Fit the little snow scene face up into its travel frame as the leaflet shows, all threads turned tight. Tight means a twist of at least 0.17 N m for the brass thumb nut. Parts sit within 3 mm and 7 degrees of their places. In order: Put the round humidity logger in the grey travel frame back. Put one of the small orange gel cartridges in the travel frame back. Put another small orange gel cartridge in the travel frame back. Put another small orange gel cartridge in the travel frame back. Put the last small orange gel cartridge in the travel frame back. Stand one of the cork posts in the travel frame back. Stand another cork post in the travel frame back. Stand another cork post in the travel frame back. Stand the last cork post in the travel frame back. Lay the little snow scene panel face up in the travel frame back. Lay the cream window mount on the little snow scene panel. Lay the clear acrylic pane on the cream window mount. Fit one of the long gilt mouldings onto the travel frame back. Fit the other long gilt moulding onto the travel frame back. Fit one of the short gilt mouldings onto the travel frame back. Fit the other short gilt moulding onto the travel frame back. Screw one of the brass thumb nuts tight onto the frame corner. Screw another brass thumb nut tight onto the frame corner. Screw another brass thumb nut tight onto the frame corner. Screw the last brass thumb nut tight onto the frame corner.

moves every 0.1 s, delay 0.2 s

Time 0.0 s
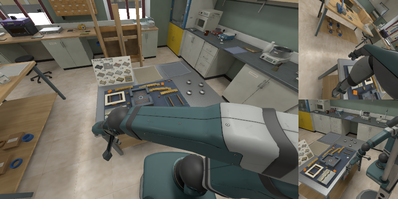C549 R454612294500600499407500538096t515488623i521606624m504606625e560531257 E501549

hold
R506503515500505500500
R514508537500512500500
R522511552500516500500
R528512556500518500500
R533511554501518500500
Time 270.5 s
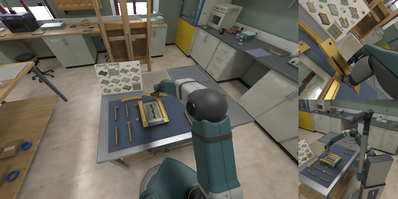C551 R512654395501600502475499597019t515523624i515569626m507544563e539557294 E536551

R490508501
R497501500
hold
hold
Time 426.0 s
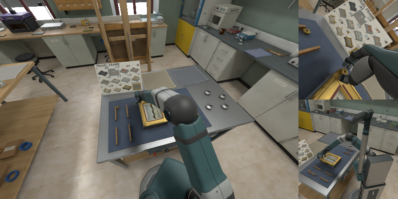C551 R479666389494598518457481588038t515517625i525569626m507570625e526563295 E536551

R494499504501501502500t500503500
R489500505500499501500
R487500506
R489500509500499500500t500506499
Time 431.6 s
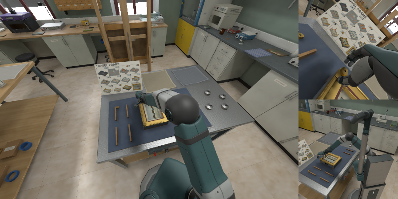C551 R480667388491598519460479589041t516518624i524574625m507574625e526562295 E536551

hold
R499497504
R497494507
R492496507500499500500
R488498506
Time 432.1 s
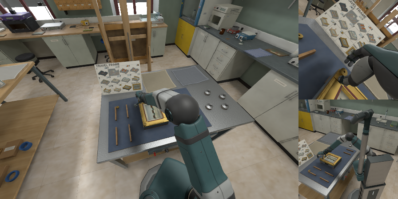C551 R479666390491598519460479589042t515518624i524574625m507574625e526563295 E536551

R487499507500499500500t500503500
R489500509500499500500t501506500
R493501512t501510500
R498501513t499512499
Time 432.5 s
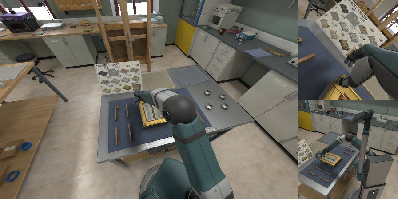C551 R475666393491598518459480589048t518512625i524574625m507574625e524565296 E536551

R503501513501501500500t496512499
R508500510500502500500t493508499
R511500506t491504499
R512500501501501500500t496499500
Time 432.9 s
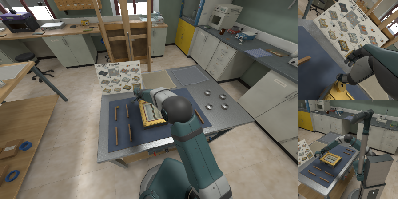C551 R476666398491598518461480590035t516525624i524574625m507574625e524568298 E536551

R511500497501501500500t499495500
R510500493500501500500t501494501
R506500489t501493501
R501500487t502492501
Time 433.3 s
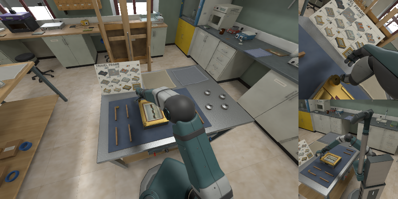C551 R481666396492598520462479590034t513525624i524574625m507574625e526566298 E536551

R495501487500499500500t503491501
R492502488500498500500t505490501
R493503487t507491501
R497505487499499500500t509493501
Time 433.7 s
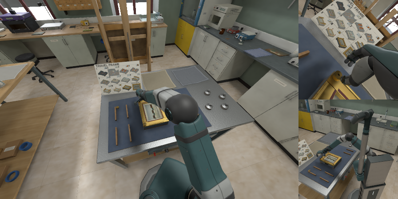C551 R479665392491598520460478589040t511520624i524574625m507574625e526564296 E536551

R501505492t506496501
R506504497500501500500t500503500
R505503499t497505500
R502502500
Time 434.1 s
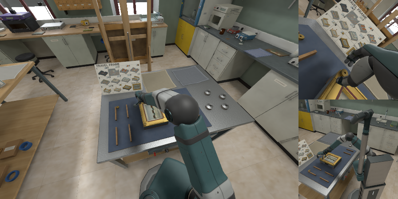C551 R480667389491598519460479589045t518514625i524574625m507574625e526562295 E536551

hold
hold
R499497503t500501500
R496494507
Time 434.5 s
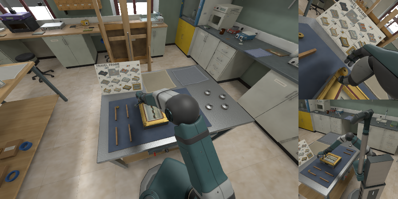C551 R480667389491598519460479589041t515519625i524574625m507574625e526563295 E536551

R491496507500499500500
R487498506500498500500
R487499507
R489500509t501507499
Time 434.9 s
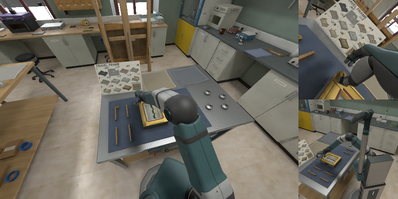C551 R477666391491598519459480589046t514514625i524574625m507574625e525564296 E536551

R493500512t500509499
R498500513t498511499
R504500513501501500500t496510499
R508500510t493507499
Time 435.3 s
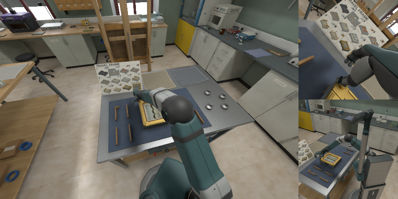C551 R474666396491598518459480589040t521519624i524574625m507574625e524567298 E536551

R511500507501502500500t491504499
R512500501t497499500
R511500496500501500500t500496501
R509500493t501494501
